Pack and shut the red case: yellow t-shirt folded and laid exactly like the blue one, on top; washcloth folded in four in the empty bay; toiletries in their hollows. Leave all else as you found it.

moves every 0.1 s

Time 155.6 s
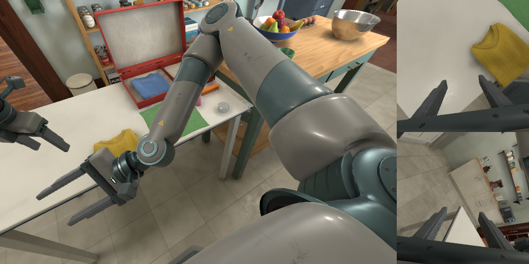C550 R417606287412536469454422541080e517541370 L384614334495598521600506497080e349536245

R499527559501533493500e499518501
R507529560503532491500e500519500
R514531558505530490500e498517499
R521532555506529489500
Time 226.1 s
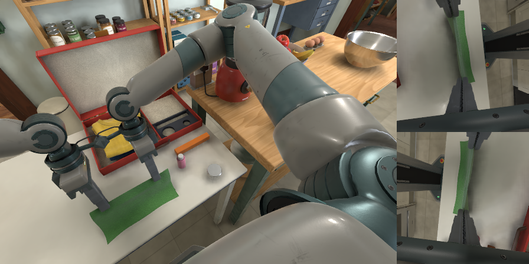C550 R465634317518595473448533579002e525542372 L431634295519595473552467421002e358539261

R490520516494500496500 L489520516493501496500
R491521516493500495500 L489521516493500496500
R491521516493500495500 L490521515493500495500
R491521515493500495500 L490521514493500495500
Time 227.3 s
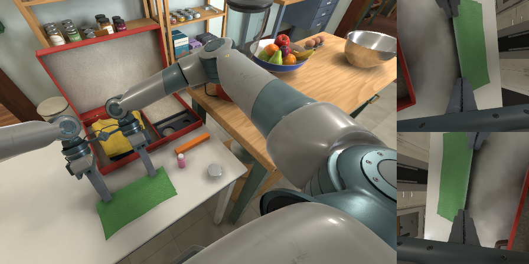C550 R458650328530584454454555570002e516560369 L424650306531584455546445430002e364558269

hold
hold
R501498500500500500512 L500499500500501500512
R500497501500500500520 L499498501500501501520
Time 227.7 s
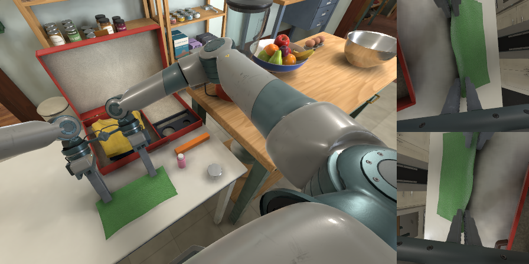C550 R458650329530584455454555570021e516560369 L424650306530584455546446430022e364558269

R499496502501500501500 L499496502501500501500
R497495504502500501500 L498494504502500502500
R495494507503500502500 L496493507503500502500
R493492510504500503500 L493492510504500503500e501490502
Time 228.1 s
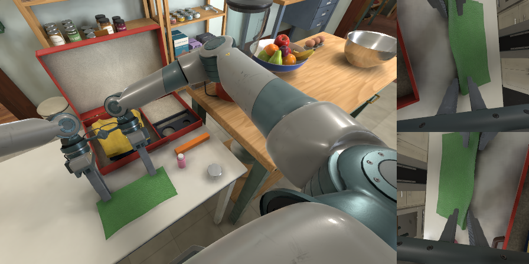C550 R457649330529585456453553571022e516559369 L423649307529585456547448429022e364557269

R492490512505500504500 L492490512505500503500e501488502
R492488512506500504505 L491488513506500504505
R493484511508500505500 L493484511508500505500
R494479509510500507504 L494479509510500507506
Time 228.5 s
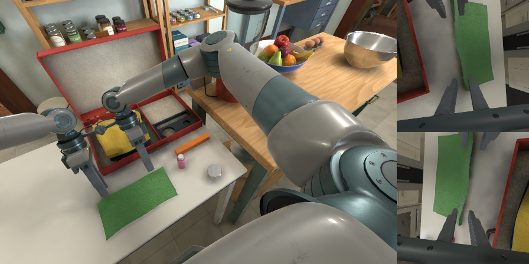C550 R454646334525589462451545575030e516556369 L420646311525589462549455425030e364553269

R496472507512500508500 L495472507512500508500
R498467505513501508500 L494467504513500508500
R501467501513505507500 L486469494511500507500e487469480
R503471498512511505504 L477474484509500506503e483472472
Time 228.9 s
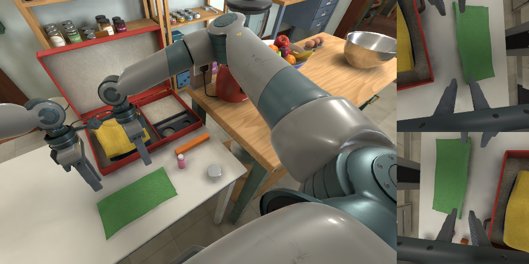C550 R454636336517595475450530581034e520546371 L417637312517595475552469420033e360544265

R505476495511515503500e512471501 L469479476507500505500
R505480493511518502500 L466481474506500504500
R506483492511518502500 L466482473506500504500
R506488492511519502500 L466483472506500504503
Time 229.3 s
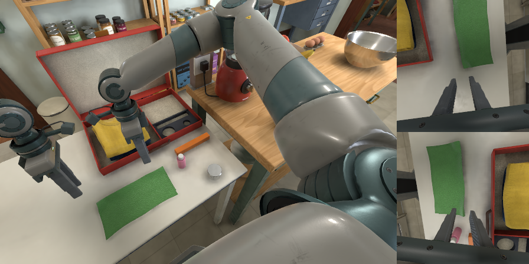C550 R455630334510598485466518592034e524537371 L407630305513598482554478419036e353536253

R506492491508520502500 L466483471505500504500
R506496490506522501503 L465482472505500504500e482487453
R504498489504524500500 L465482472505500504500e485487454
R503499487503524500500 L466482472506500504503
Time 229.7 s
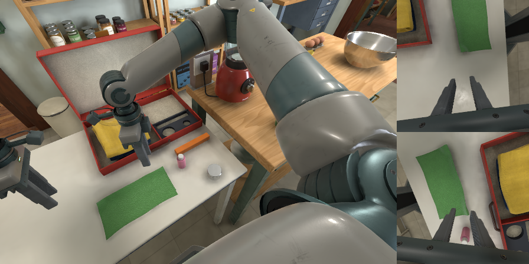C550 R456629331506599490489511599037e525533371 L395625296509599488554485417039e347532237

R501500485503524500500 L466483472506500504500
R500500484503524500500 L466483472506500504500
R498501483504525500500 L465482472505500505500
R497501482504525501500e486493495 L467483473505500505500
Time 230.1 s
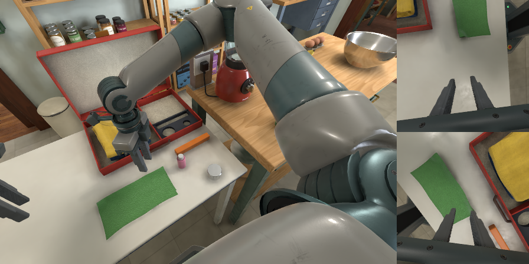C549 R456629327504600492516507599037e524531370 L384620288504600495555493417039e343530221

R495502481503525501500 L476487481
R494502479503524501503
R493504478503525500500
R492505478503524500500 L500499499
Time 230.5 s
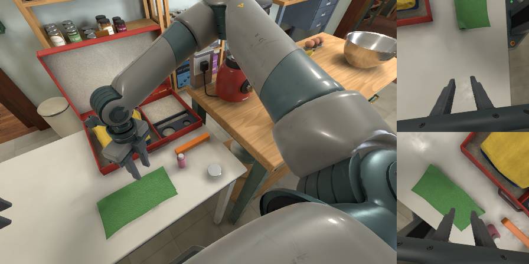C549 R454630320501600495541504591040e518529369 L379617284502600497555497417039e342530212

R491506476503525500500
R490506475503524501500
R489507473503525501500
R489508474503523501500
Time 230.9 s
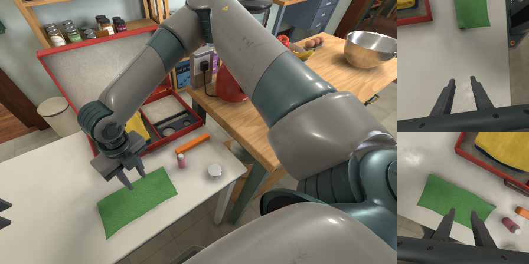C549 R451632314500600498561501579040e509530366 L379618284502600497555497417039e342530212

R493506480502517500500e476501490
Re485500493
hold
L502498500
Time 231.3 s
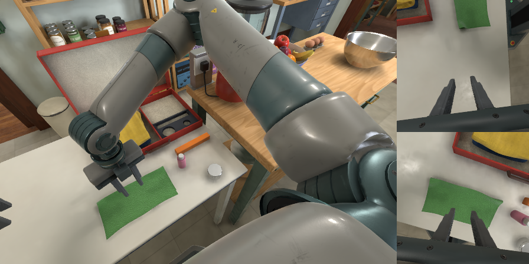C549 R449633309501600500572499569040e503530363 L379618284502600497555496417039e342530212

hold
hold
hold
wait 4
R501514500500504500500
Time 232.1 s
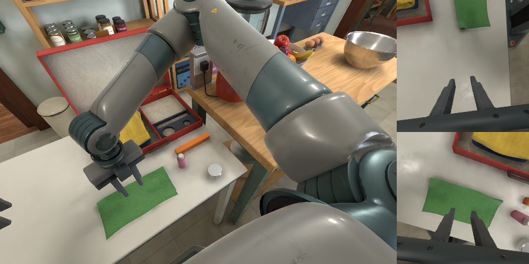C549 R448634309500600500572500569040e502530363 L379618284502600497555497417039e342530212

R501528500500507500503
R501538499500509500500
R500538499500510501503
R500533500501510501500
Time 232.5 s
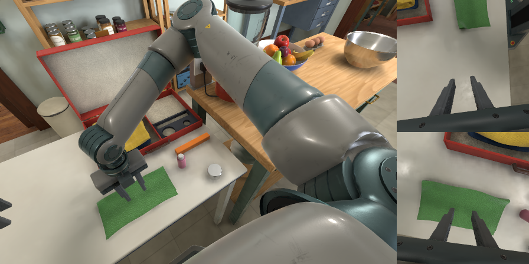C549 R448645309500600500579500561044e501538363 L379618284502600497555496417039e342530212

R501528500501510501500
R501522499500507500500
R501517499
R501512500500502500500
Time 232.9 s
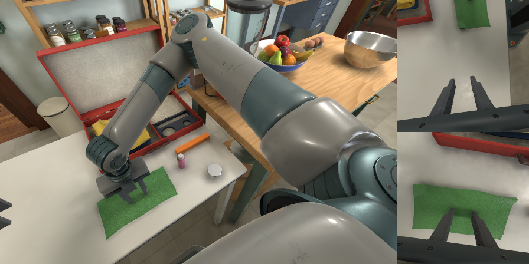C549 R448652309501600500583500555044e499545363 L379618284502600497555497417039e342530212

R501508500
R501505500
hold
hold
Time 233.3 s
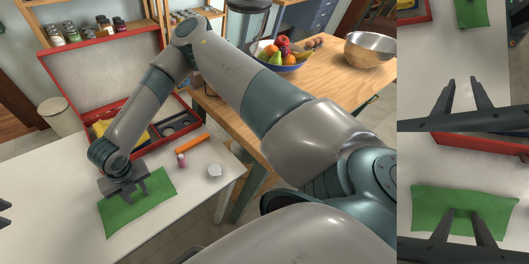C549 R448653309500600500584500555044e499546363 L379618284502600497555497417039e342530212

hold
hold
R502502499500500500493
Re498499499
hold
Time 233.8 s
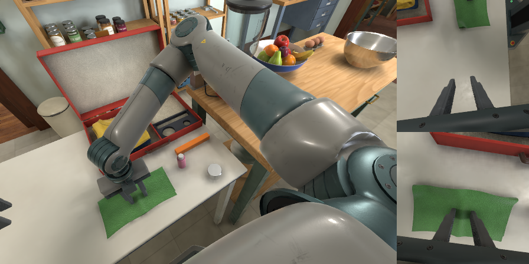C549 R448653309500600500584500555037e499546363 L379618284502600497555497417039e342530212

hold
hold
R502502500500500500494
hold
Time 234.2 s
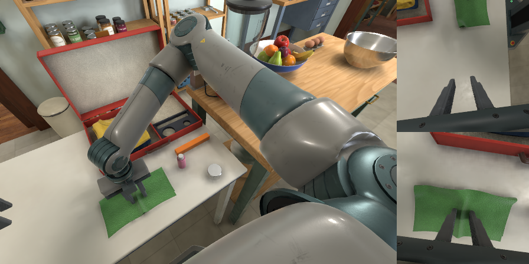C549 R448653309500600500584500555031e499546363 L379618284502600497555497417039e342530212

hold
hold
R502502500500500500493
hold
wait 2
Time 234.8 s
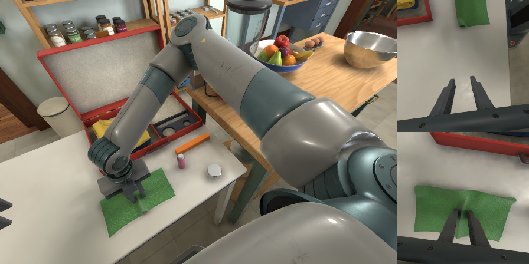C549 R448653309500600500584500555025e499546363 L379618284502600497555497417039e342530212

R502502500500500500493
hold
hold
hold
R502502500500500500494
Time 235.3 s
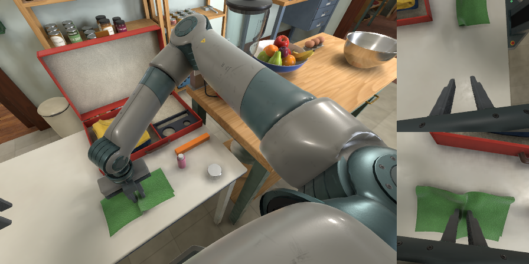C549 R448653309500600500584500555013e499546363 L379618284502600497555497417039e342530212

hold
hold
hold
R502502499500500500495
hold
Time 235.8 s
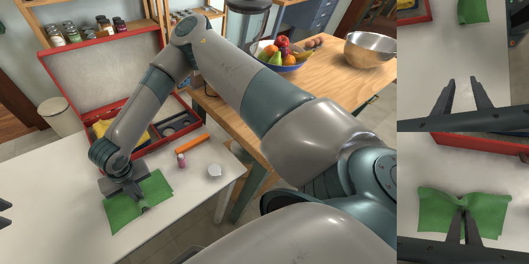C549 R448653309500600500584500555009e499546363 L379618284502600497555497417039e342530212

hold
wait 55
R501489500
R501477500
R501466501500500500495
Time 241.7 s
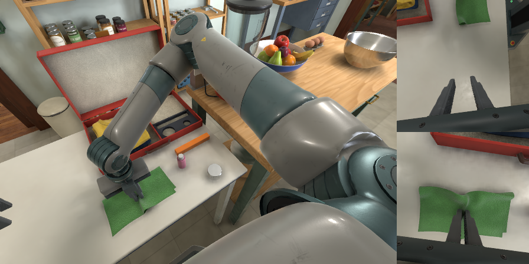C549 R448651309500600500584500555007e499544363 L379618284502600497555496417039e342530212

R501460500
R502459500
R501459501e507470499
R501458503e509469499
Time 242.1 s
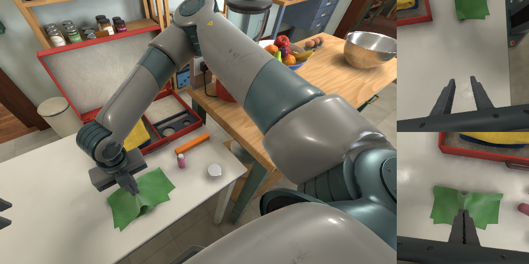C549 R448639309500600500584500555002e502535364 L379618284502600497555497417039e342530212

R502456505e512468499
R503453507e516468500
R504452510e520469501
R504453512e521471501
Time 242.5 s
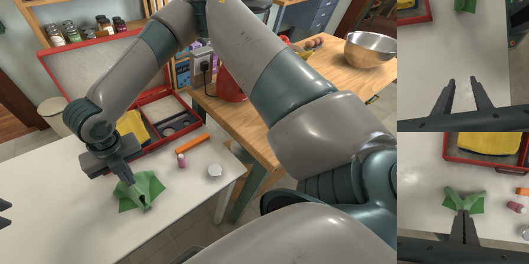C549 R448625311500600500584500555002e506524363 L379618284502600497555496417039e342530212

R504456515e522474501
R504463518
R504470521
R505479525500500499500
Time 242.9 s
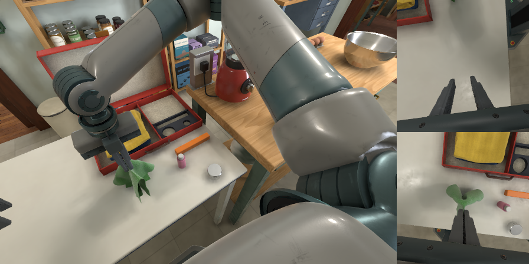C549 R449612317500600500584500555002e514517364 L379618284502600497555496417039e342530212

R506486530501500498500
R507491536
R508493543502500498500
R508493551502500498500
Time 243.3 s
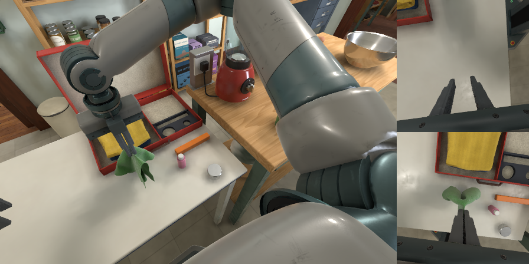C549 R451609325502600501583498555002e521516366 L379618284502600497555496417039e342530212

R510494557502500498500
R510495561502500498500e525504507
R511495564502500498500e524504506
R511496566503500498500e521504505
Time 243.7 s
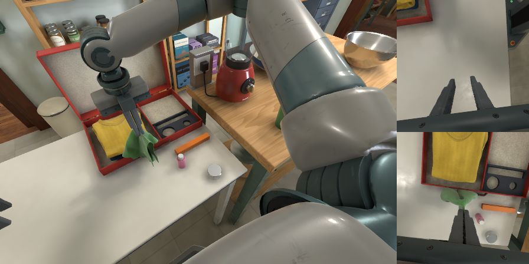C549 R453607346504600502583495555002e529517368 L379618284502600497555497417039e342530212

R511496566503500498500
R512497564503500498500
R511498561502500498500
R511499558502500498500
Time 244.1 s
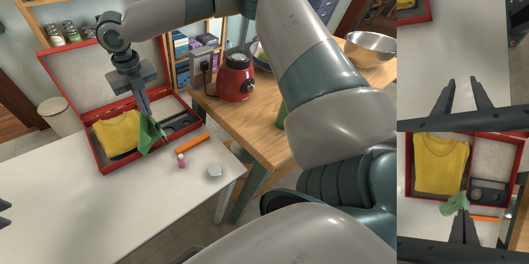C549 R457606366507600504583492555002e535519370 L379618284502600497555497417039e342530211

R511499557502500498500
R511499557503500498500e501506502
R511499558503500498500e498507502
R511500559503500497500e495507501
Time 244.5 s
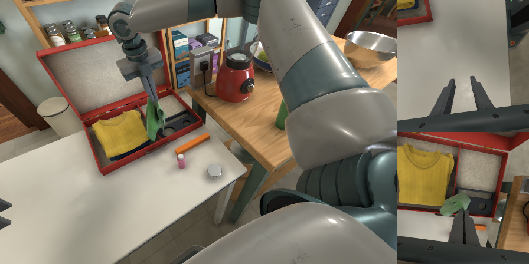C550 R460606384509599506583489555002e537522370 L379618284502600497555497417039e342530211

R512501559e493510502
R512502559502500498500e490511502
R512502558502500498500
R512502555503500498500
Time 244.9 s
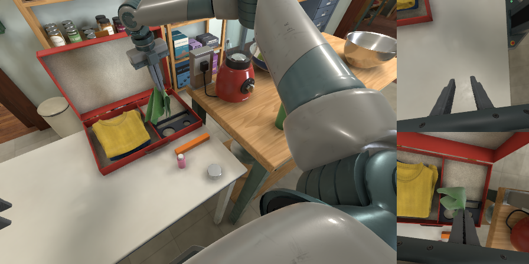C550 R463607403511599507583487555002e535525371 L379618284502600497555497417039e342530211

R511503551503500498500
R511504546503500498500
R510504542503500498500
R510504535502500497500
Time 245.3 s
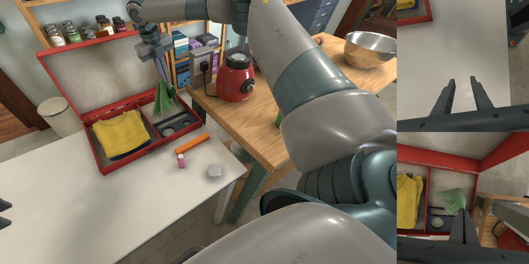C550 R467608419514599509582484554002e531529371 L379618284502600497555497417039e342530211

R509505529502500497500
R509508522502500498500
R508513517502500498500
R508519513
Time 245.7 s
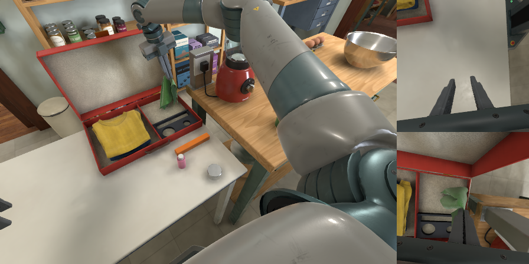C550 R469611426516598510582481554002e528532371 L379618284502600497555497417039e342530211

R506522509502500499500e491513500
R505518505
hold
hold
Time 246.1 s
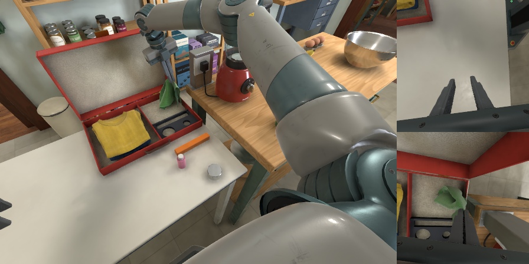C550 R471617429518598512582479554002e527535371 L379618284502600497555496417039e342530211

hold
hold
hold
hold
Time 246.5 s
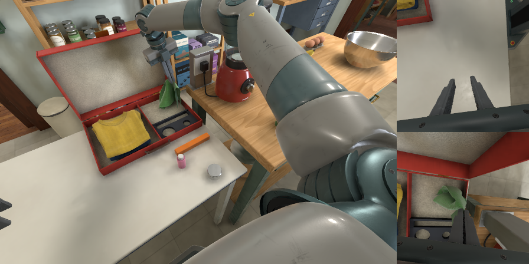C550 R471617430517598512582479554002e527535372 L379618284502600497555497417039e342530211

hold
hold
hold
hold
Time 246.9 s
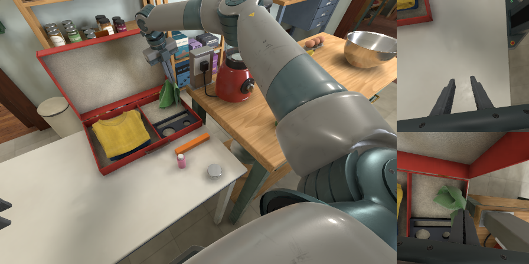C550 R471617430517598512582479554002e527535372 L379618284502600497555497417039e342530211

hold
hold
hold
R500478499499500501500
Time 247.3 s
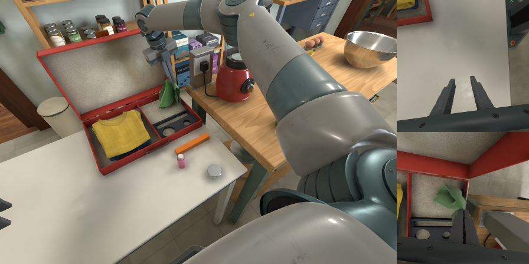C550 R471617430517598512582479554002e527535371 L379618284502600497555496417039e342530211

R500457498
R499439497498500502500
R500436494498500502500
R499439493498500503500e498473494
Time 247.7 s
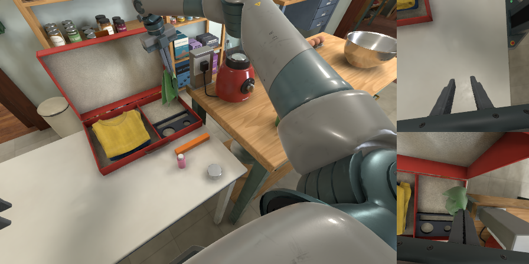C550 R470602429515598510582481554002e528528371 L379618284502600497555496417039e342530211

R498446493498500502500e495475492
R497456492498500502500
R496466490498500502500
R495477487498500502500
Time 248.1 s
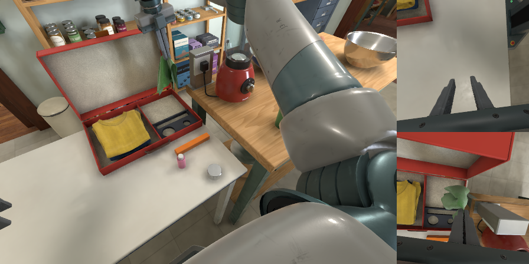C550 R469587427513599508583485554002e528520369 L379618284502600497555496417039e342530211

R493485482499500502500
R491490475499500502500
R489492467499500502500
R486494459498500502500
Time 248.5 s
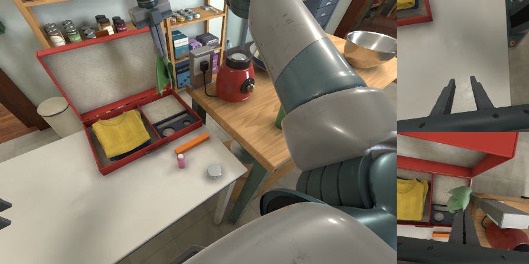C550 R466583422511599508583486554002e530518368 L379618284502600497555496417039e342530211

R484495452498500502500e507490497
R482495447498500502500e504490497
R481495443498500502500e502488496
R479496439498500502500e499490496
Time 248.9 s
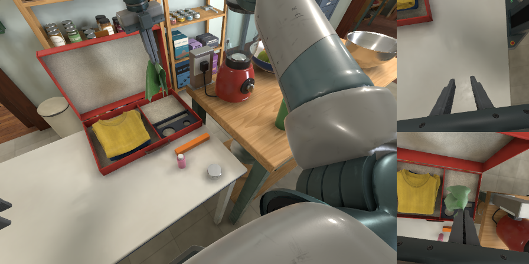C550 R460582405509599506583489555002e533514367 L379618284502600497555496417039e342530211

R479496437498500502500e496491496
R479497437498500502500e494493496
R480498438498500502500e491492495
R481498440498500502500e489492495
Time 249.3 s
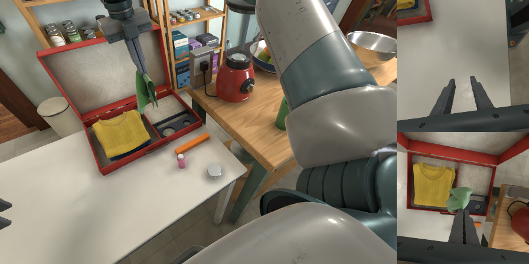C550 R453581386507600505583492555002e532510366 L379618284502600497555496417039e342530211

R482499443498500502500e488493495
R484500446498500502500e487494495
R485501449498500502500
R485501451498500502500
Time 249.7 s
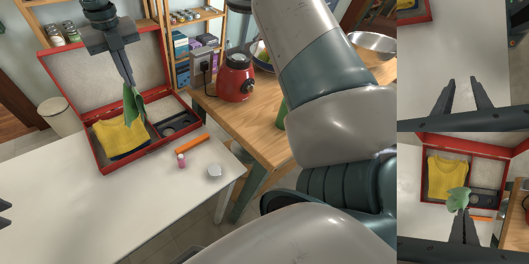C549 R447581368505600504583494555002e529507364 L379618284502600497555496417039e342530212

R485502451
R486504452498500502500
R487506452
R487507453e480497493
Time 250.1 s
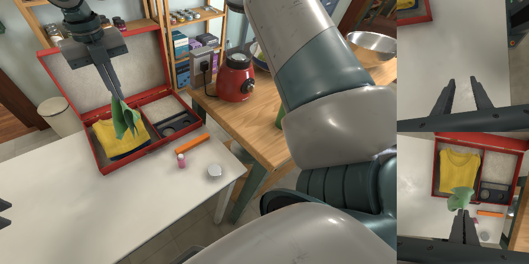C549 R442582355503600503583496555002e524506363 L379618284502600497555496417039e342530212

R487508453499500501500e478496492
R487509453499500502500e477497492
R487510453e477499492
R487511454498500502500e476501492
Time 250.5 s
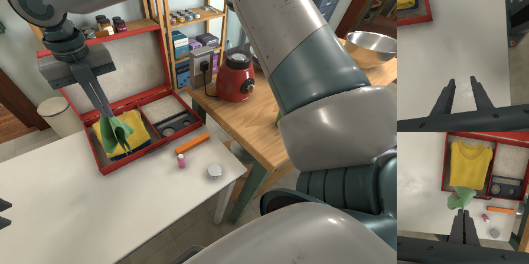C549 R437586339502600502584498555002e517505360 L379618284502600497555497417039e342530212

R489511457
R492508468
hold
hold
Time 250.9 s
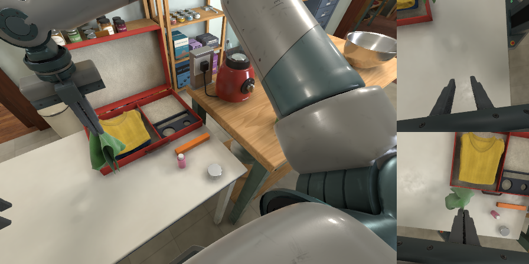C549 R434588328501600501584499555002e511504358 L379618284502600497555496417039e342530212

hold
hold
hold
hold
